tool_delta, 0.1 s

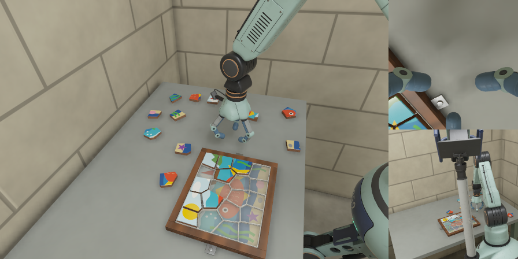R 97 535 604, -1 100 0, 98 1 18, 52, tips 0 -34 135, 30 17 135, -29 17 135. Base. Camera 580, -3 64 77, 100 5 0

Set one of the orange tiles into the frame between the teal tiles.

R545538500500500530500t500501500i500500501m500501500
